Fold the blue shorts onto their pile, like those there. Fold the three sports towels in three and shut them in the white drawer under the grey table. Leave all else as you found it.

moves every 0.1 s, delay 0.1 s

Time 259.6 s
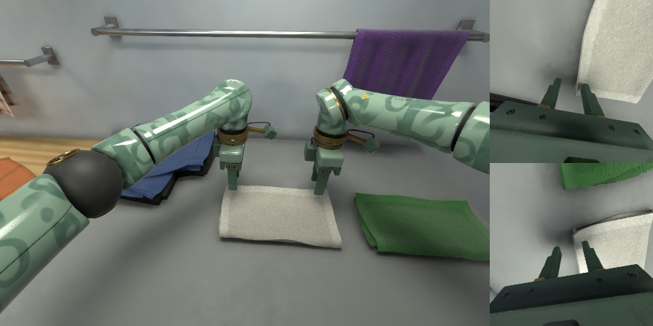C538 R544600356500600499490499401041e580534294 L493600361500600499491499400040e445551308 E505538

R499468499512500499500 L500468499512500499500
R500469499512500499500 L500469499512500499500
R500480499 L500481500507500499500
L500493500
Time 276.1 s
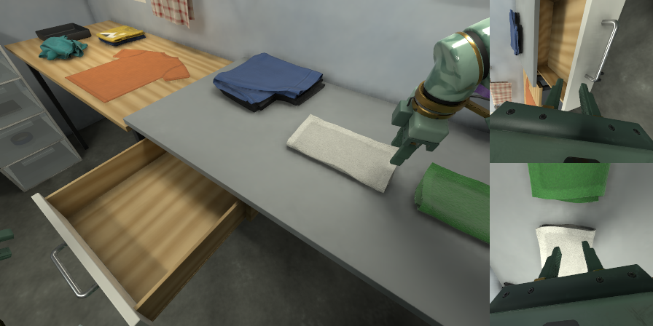C546 R579584340506599516462517409041e602524264 L392599299551558563464582455032e377496268 E522546

L500500500
Le499500496
Le497500486
Le495500476
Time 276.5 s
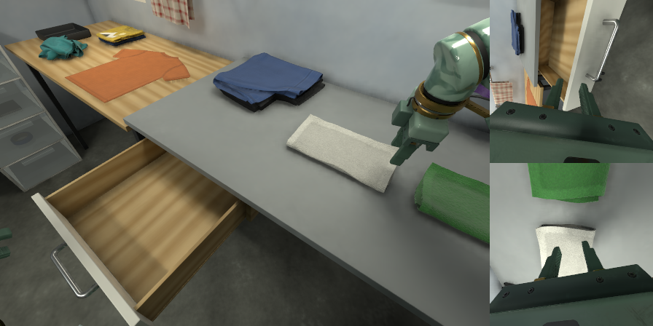C546 R579584340506599516462517409041e602524264 L392599299551558564464582455032e377496267 E522546

Le495500470
Le495502469
Le496503470
Le497504470
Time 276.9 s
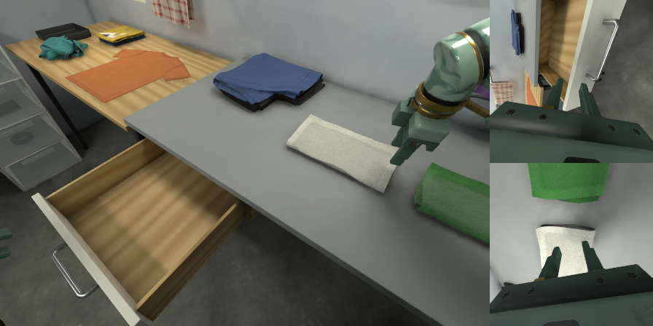C546 R579584340506599516462517409041e602524264 L392599299551557564464582456032e375496256 E522546

R500500499500500500519 L500500500500500500528e498506471
L511498512e499504483
R500499500 L525496527499500500500e499502497
L533494536499500501500
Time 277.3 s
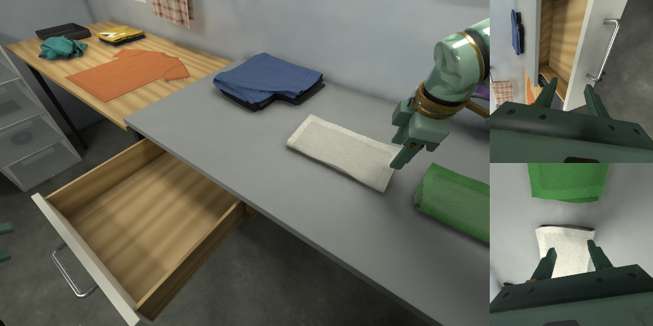C546 R579584340506599516462517409060e602524264 L394598301552557564464582456060e374498245 E522546

R500500500 L535494538
L535494538499500501500
L535494538
L534494538e488524504
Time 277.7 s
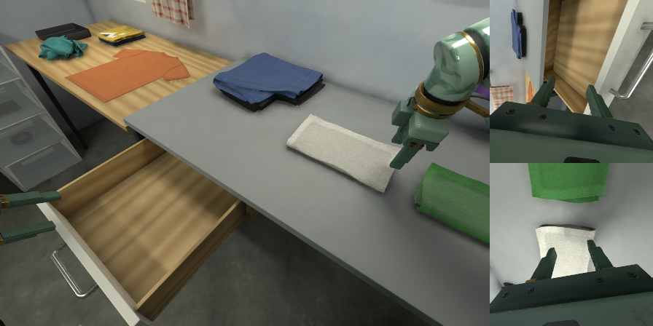C546 R579584340506599516462517409060e602524264 L408596316551559563463581454060e372500249 E522546

L534494538500499500500e483538499
L532494536e481553495
L532494533499500500500e482562499
L532494534499500501500e488556515
